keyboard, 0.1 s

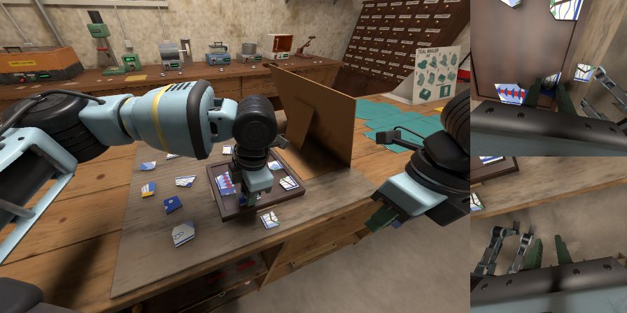R 272 284 140, 0 100 0, 94 0 34, 25. L 32 336 236, 0 100 1, 32 1 -95, 30. Base. Head 10 41. Camera 388, 0 66 75, 100 0 0

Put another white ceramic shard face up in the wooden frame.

L> s1 x30
